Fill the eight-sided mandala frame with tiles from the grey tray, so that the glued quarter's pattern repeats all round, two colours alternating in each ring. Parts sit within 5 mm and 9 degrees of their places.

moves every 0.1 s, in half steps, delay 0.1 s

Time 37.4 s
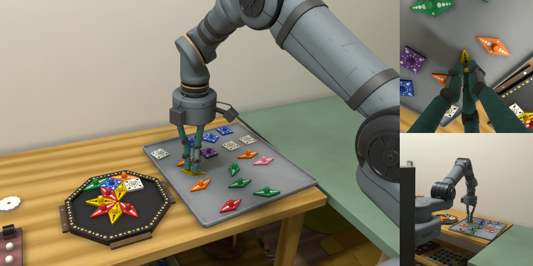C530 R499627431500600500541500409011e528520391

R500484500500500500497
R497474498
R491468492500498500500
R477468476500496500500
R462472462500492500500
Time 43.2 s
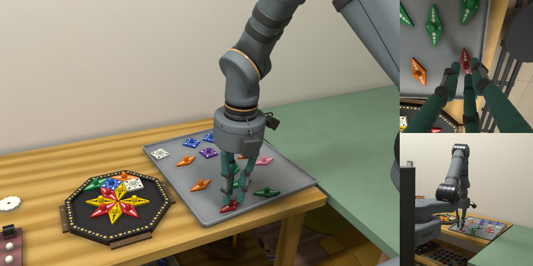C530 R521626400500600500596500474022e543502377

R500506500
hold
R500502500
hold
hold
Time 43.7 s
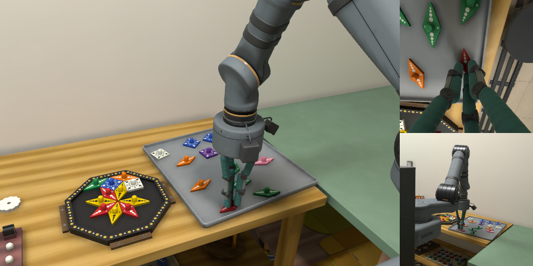C530 R521627400500600500596500474011e542503377

R500494500500500500497
R500486500
R496474500
R487468502
R467468503500498500500
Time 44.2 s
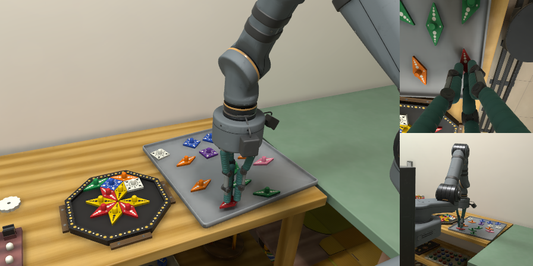C530 R520622400500600500596500474011e544500375

R446472507500496500500
R426482509498496499500
R411492511500494500500
R405498512500494500500
R407500510500494500500
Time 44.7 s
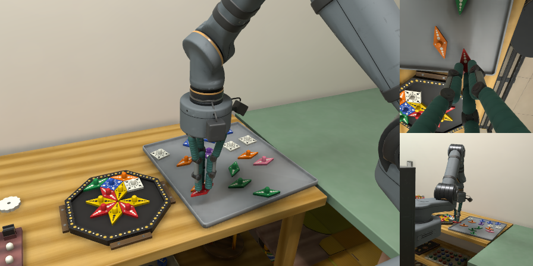C530 R500618402500600500598500478011e532504374

R407500510502494501500
R407500510502494501500
R408504511501494503500
R410508512
R421512510502496501500
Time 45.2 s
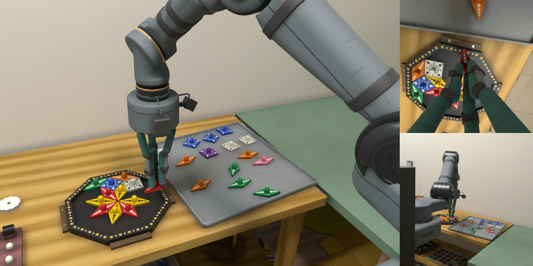C530 R475619406500600499599500483011e515514375

R436516508
R459518505503498502500
R481516505
R493512503501498503500
R497508501
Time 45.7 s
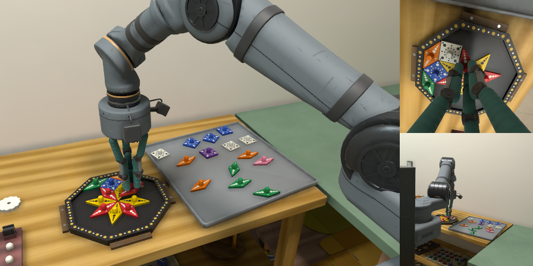C530 R465623407500600500599500485011e507522375

R500506500
hold
R500500500
hold
hold
R500506500
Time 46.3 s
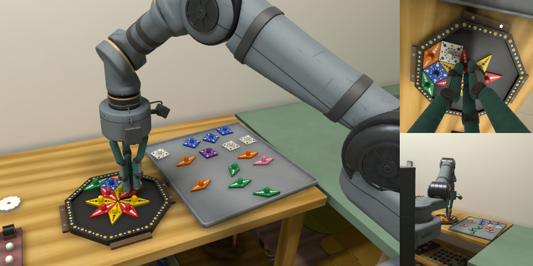C530 R465624407499600500599501486011e507522376

R500514500500502500500
R498514499
R497510501500500500507
hold
hold
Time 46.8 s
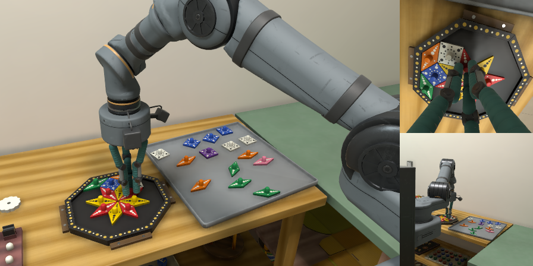C530 R464627407499600500599501485014e506524376

hold
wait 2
R501494498500500500504
R502486501
R505478503
R510472511500504500500
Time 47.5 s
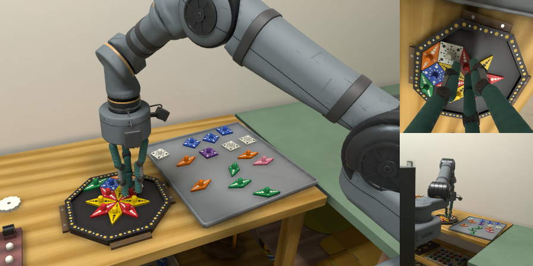C530 R465625407499600500599501485022e507522376

R527472524501508498500
R546476540501510498500
R564484556502514501500
R577492566502518501500
R581496571502520501500
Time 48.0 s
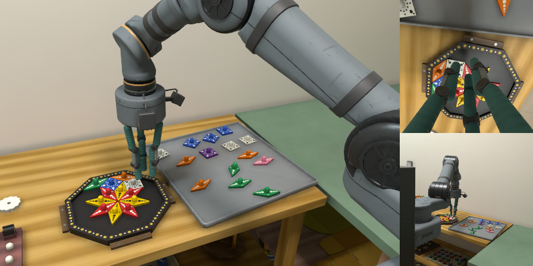C530 R476619417499600502597501475022e517517381

R579500570502520501500
R579500570502520501500
R579500570502520501500
R581500571504520500500
R579502570504520500500
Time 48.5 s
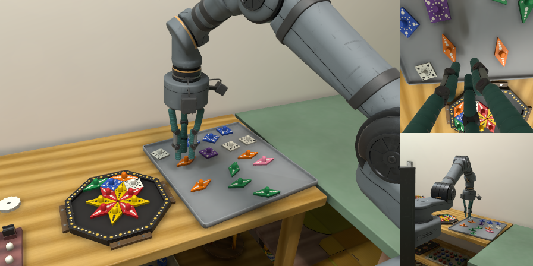C530 R498618436498600503590503457022e531518391

R579500570502520501500
R581500571502520501500
R581500571503520502500
R579500570503518502500
R579504570503518502500
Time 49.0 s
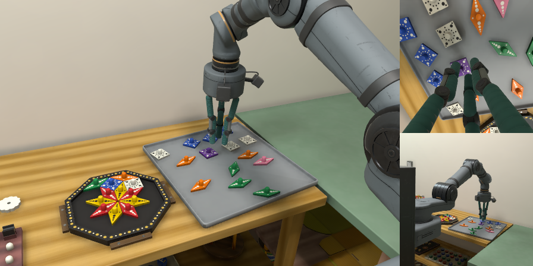C530 R520618455498600506581505441022e545524401

R577508569503520502500
R566510560502516501500
R550514548503512499500
R530516531503508499500
R514514516
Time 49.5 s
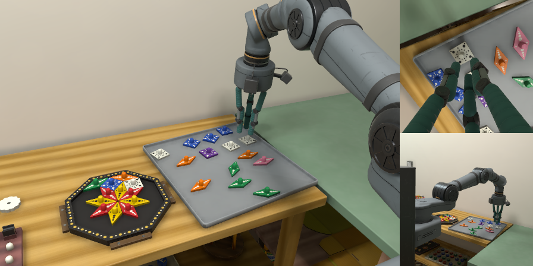C530 R538621471498600508571507430022e553536409

R506510506502502501500
R501508503
hold
hold
R500500500
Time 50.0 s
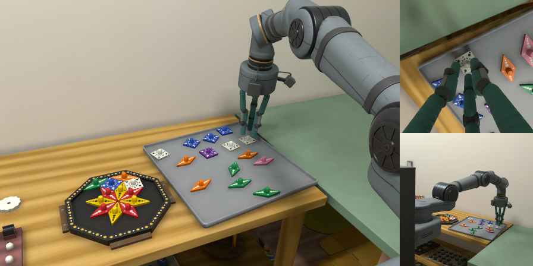C530 R539623472497600508570508429022e554538409

hold
R500502500
R500510500
R500520500
R500518500
R500512500500500500487
